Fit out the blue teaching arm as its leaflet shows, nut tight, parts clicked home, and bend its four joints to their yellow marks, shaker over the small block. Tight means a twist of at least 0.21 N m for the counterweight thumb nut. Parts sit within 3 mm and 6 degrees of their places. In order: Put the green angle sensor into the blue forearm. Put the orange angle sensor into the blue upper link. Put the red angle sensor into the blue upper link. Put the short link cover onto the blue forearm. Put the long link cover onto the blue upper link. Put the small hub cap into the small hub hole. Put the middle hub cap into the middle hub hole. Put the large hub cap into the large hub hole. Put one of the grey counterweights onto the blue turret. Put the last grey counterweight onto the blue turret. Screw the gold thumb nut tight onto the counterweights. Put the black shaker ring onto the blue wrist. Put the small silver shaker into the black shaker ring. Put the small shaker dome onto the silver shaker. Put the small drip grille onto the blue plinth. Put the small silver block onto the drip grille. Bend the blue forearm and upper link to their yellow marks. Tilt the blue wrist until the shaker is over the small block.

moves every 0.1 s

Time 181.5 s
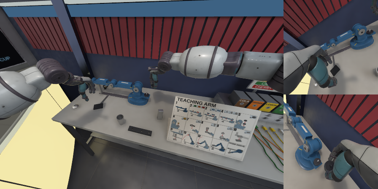C538 R520606411499600499482501598039t521522653i530582654m506582654e616529312 L411600372500600500494500400058t522482653i530403655m506403655e335567260 E503539

R470539522501513499500e459518526
R474534521501512499500e461516522
R480529516502509499500
R486523511502506499500
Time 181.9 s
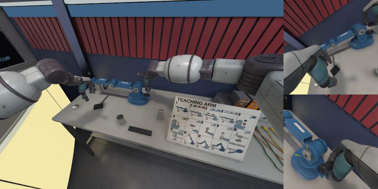C538 R510619419499600499497501600039t521522653i530582654m506582654e601536321 L411600372501600500494500400058t522482653i530403655m506403655e335567260 E503539

R492518507501504500500
R496518504
R499512502
R500504501501500499500
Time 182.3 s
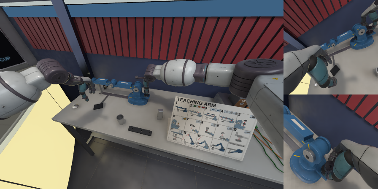C538 R508624420499600499500501600039t521522653i530582654m506582654e596540324 L411600372501600500494500400058t522482653i530403655m506403655e335567260 E503539

hold
R500500499
hold
hold
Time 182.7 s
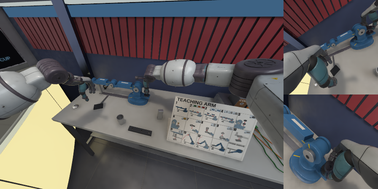C538 R508624420500600500500500600039t521522653i530582654m506582654e596540324 L411600372501600500494500400058t522482653i530403655m506403655e335567260 E503539

R500501500
R500503499501500499500
R500505499502500499500
R500505499502500499500t502514498
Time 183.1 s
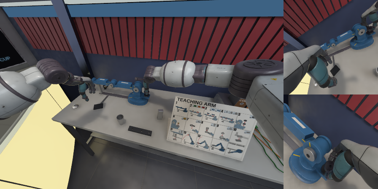C538 R508626420501600502500498600039t521522653i530582654m506582654e596541324 L411600372501600500494500400058t522482653i530403655m506403655e335567260 E503539

R501505500
R500505500e498500501
R500506500e498500501
R500505500
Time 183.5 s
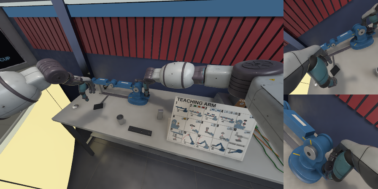C538 R508629420501600502500498600039t522522653i530582654m506582654e596542324 L411600372501600500494500400058t522482653i530403655m506403655e335567260 E503539

R500505500
R500505500
R500505500
R500506500
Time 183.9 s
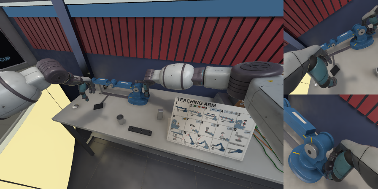C538 R508631420501600502500498600039t522522653i530582654m506582654e596543324 L411600372501600500494500400058t522482653i530403655m506403655e335567260 E503539

R500506500
R500505500
R500504500
R500505500
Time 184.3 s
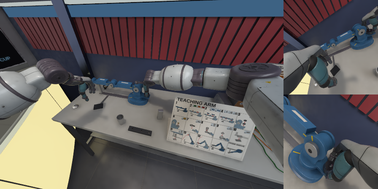C538 R508632420501600502500498600039t522522653i530582654m506582654e596544324 L411600372501600500494500400058t522482653i530403655m506403655e335567260 E503539

R500506500
R500500500
hold
hold
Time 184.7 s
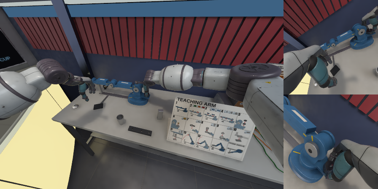C538 R508632420501600502500498600039t522522653i530582654m506582654e596544324 L411600372501600500494500400058t522482653i530403655m506403655e335567260 E503539

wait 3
Rt501511499i500493499m500496499
Rt500504500i500497500m500498500
Rt500499500i500500499m500501500
Ri500501500
Ri500501500
Rt500499500i500501500m500501500
Rt500498500i500502500m500503500
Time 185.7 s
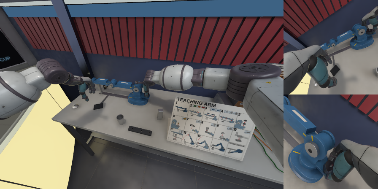C538 R508632420501600502500498600043t522520653i530584655m506584654e596545324 L411600372501600500494500400058t522482653i530403655m506403655e335567260 E503539

Rt500494500i500508500m500509500
Rt500494500i500513500m500512500
Rt500497500
Rt500501500m500505500
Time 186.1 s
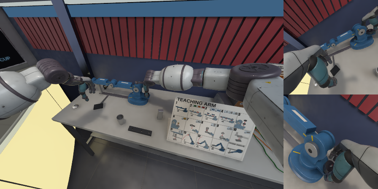C538 R508632420501600502500498600061t521515653i530596655m506596654e596545324 L411600372501600500494500400058t522482653i530403655m506403655e335567260 E503539

Rt500503500
Rt500503500
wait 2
Rt500501500
R500498500
R499488500
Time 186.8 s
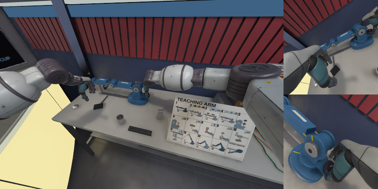C538 R508632420501600502500498600059t522518653i530597655m506597654e596544324 L411600372501600500494500400058t522482653i530403655m506403655e335567260 E503539

R499476500
R500463500e504479498
R501456499e505474497
R500452500e504474497
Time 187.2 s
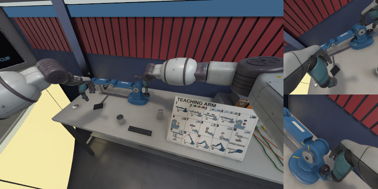C538 R508619420501600503500497600059t522518653i530597655m506597654e597537323 L411600372501600500494500400058t522482653i530403655m506403655e335567260 E503539

R500455500e503477497
R500462500e501479498
R500469501
R500480500
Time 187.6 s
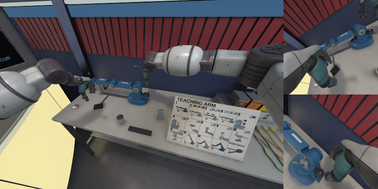C538 R508603420501600502500498600059t522518653i530597655m506597654e598529322 L411600372501600500494500400058t522482653i530403655m506403655e335567260 E503539

R500487500
R500498500
R500508501
R500510500
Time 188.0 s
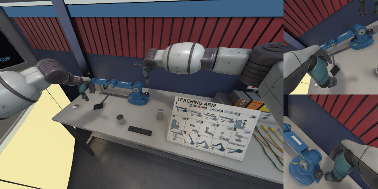C538 R508601420501600502500498600059t522518653i530597655m506597654e598528322 L411600372501600500494500400058t522482653i530403655m506403655e335567260 E503539

R500505500
R500500500
hold
hold
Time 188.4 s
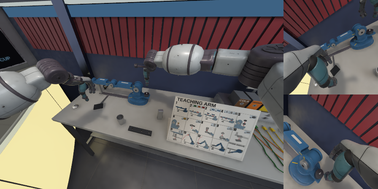C538 R508602420501600502500498600059t522518653i530597655m506597654e598529322 L411600372501600500494500400058t522482653i530403655m506403655e335567260 E503539

B501497496
B502492488
B504485478
B506478468
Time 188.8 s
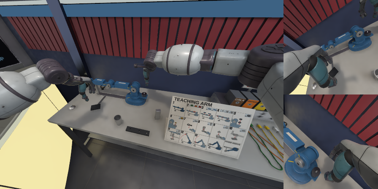C538 R508602420502600502500498600059t522518653i530597655m506597654e600529322 L411600372501600500494500400058t522482653i529403655m506403655e336567260 E503539

B508472460
B508468454
B509466449
B509464446
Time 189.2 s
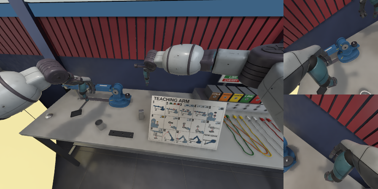C538 R508602420501600502500498600059t522518653i530597655m506597654e598529322 L411600372501600499494500400058t522482653i530403655m506403655e335567259 E503539

B509463445
B509463447
B509465449
B508468453
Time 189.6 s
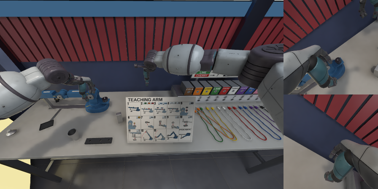C538 R508602420501600502500498600059t522518653i530597655m506597654e598529322 L411600372500600499494499400058t522482653i530403655m506403655e334567260 E503539

B507473459
B506478468
B504484477
B502491486
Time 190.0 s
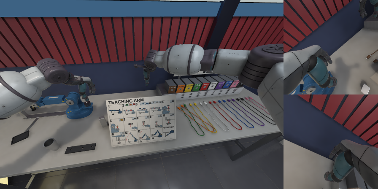C538 R508602420501600502500498600059t522518653i530597655m506597654e598529322 L411600372500600499494499400058t522482653i530403655m506403655e334567260 E503539

hold
hold
hold
hold
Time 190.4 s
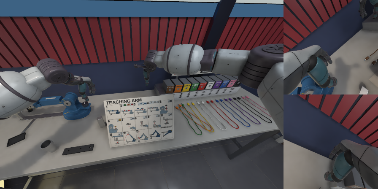C538 R508602420501600502500498600059t522518653i530597655m506597654e599529322 L411600372501600500495500400058t522482653i530403655m506403655e335567260 E503539

hold
hold
hold
hold
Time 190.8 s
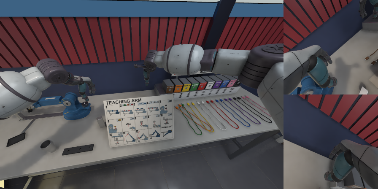C538 R508602420501600502500498600059t522518653i530597655m506597654e598529322 L411600372501600500494500400058t522482653i530403655m506403655e334567260 E503539

hold
R506508497500495500500t500503500i499497500m500497500
R514517494500489500500t500505500i499495500m500495500
R522525492499484500500i500495500m500495500
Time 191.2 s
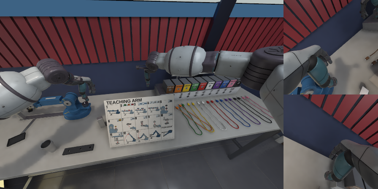C538 R511605419502600502493498600053t522521653i530595655m506595654e603531321 L411600372501600500494500400058t522482653i530403655m506403655e335567260 E503539

R524527490499481501500t500504500i500495500m500495500
R525529490499480501500t500504500i500496500e529514485
R524531489499480501500t500501500i500498500m500499500e527514485
R524529489499480501500t500506499i500496499m500498500e525515485
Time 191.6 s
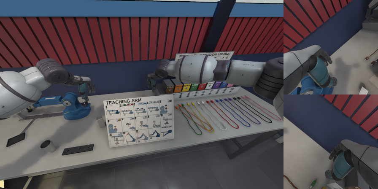C538 R520617415501600501466499594044t522525653i530590655m506590654e613537315 L411600372501600500494500400058t522482653i530403655m506403655e334567260 E503539

R524531489499479501500t499502500i500499500m500499500e523517485
R525531489499479501500t500504500i500497500m500499500
R526531489499480500500t500499500i500502500
R525530490499480500500t500499500
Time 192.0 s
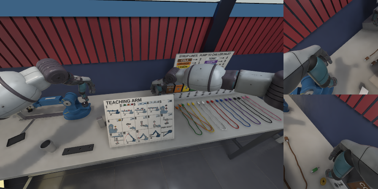C538 R530629410501600500440500580039t522528653i530587654m506589654e621544309 L411600372501600500494500400058t522482653i530403655m506403655e335567260 E503539

R523529490499480501500i500502500
R520526491499483501500
R517523493499486501500
R511521496500491500500e501515497
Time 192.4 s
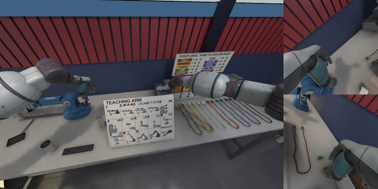C538 R538640406500600500422500563041t522527653i530589654m506589654e626554305 L411600372501600500494500400058t522482653i530403655m506403655e335567260 E503539

R507522497499494500500e499512498
R503514498
hold
hold
